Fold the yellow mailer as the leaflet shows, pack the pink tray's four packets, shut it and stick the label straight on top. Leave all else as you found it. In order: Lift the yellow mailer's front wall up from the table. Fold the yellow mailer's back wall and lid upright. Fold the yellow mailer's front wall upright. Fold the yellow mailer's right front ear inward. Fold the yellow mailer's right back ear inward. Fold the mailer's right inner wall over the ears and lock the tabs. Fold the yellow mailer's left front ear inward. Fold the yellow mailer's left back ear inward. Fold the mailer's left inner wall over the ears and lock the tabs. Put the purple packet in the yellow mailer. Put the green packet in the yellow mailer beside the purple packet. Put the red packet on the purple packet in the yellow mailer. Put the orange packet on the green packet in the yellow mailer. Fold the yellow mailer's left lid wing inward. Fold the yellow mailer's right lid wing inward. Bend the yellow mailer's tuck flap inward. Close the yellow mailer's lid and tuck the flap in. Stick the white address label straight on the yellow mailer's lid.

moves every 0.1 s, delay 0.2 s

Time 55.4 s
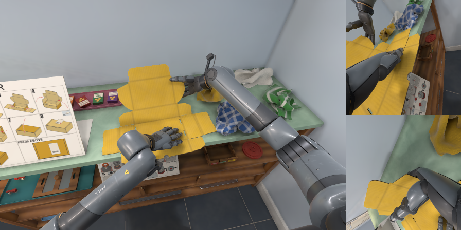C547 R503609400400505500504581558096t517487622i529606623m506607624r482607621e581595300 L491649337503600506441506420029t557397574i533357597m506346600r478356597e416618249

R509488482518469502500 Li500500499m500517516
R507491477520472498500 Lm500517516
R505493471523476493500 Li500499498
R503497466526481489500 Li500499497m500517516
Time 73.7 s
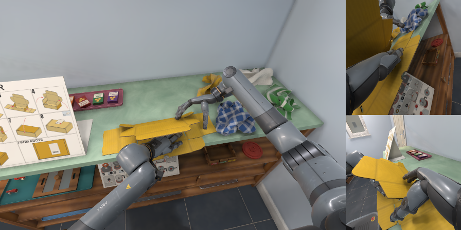C547 R519627360467570437410496543096t517487622i529607623m506608625r482607621e584596296 L492652337511598518446521419028t557397574i533357596m506347602r478356597e417621240

hold
hold
Rm500493501
hold
hold
Rr501495502
hold
hold
Rm500492501
Rr501494501
hold
hold
Rm500493501
hold
Lm500520516
hold
hold
Lm500520517
hold
Rr501495502
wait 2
Lm500520518
hold
Lm500521518
hold
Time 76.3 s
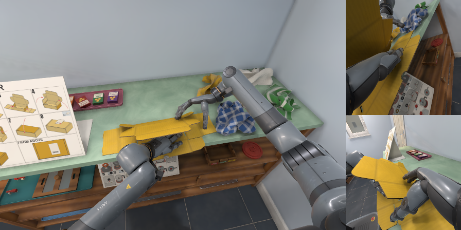C547 R519627360467570437410496543096t517487622i529607623m506607624r482607621e584596296 L492652337511598518446521419028t557397574i533357596m506347601r478356597e417621240

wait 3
R501506497497500497500 Lm500520518
R498497499498505496500
R494485502499511495500
R490476506495517494500m500495501e515495494
R487471509489522495500r500498501 Lm500520517
R485473514482525496500m500501500r500503499 Lm500519517
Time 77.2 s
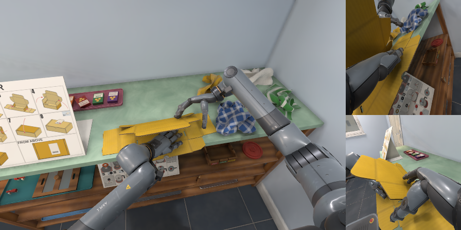C548 R518624360464571440413499550096t517487622i529607623m506602625r482604622e586596294 L492652336511598518445521419028t557397574i533357596m506347602r478356597e417621240

R486477518478525497500m500502500r500504498
R488482520479521499500m500504499r500504498
R490485521481518500500m500504499 Lm500519516
R491489521482515501500r500501500 Lm500518516
